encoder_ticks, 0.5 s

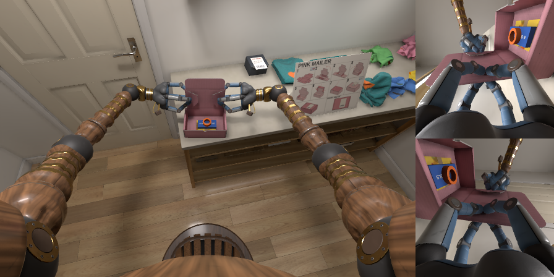R joints 36 44 -64 55 122 -73 -53, 784 -59 969, 5 98 -18, 70 9 71, 13, tips 0 -18 172, 14 -6 170, -2 15 171, -15 2 171. L joints 38 50 -75 51 134 -74 -59, 784 91 969, 2 -98 -17, -70 11 -71, 13, tips 0 17 171, 15 4 171, -2 -15 170, -15 -2 170. Torso joints 450. Base. Head 0 58. Camera 108 0 1679, 53 0 -85, 0 -100 0
2452,2554,1316,2673,3436,1217,1441,13,0,-18,172,14,-6,170,-2,15,171,-15,2,171,2477,2622,1196,2624,3570,1204,1380,13,0,17,171,15,4,171,-2,-15,170,-15,-2,170,450,0,0,2048,2047,2707

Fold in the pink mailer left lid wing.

2467,2555,1324,2664,3432,1193,1435,62,0,-39,179,49,2,180,0,41,178,-39,0,178,2485,2625,1206,2606,3566,1179,1373,62,0,38,177,49,-2,180,0,-42,179,-39,0,178,450,0,0,2048,2048,2707
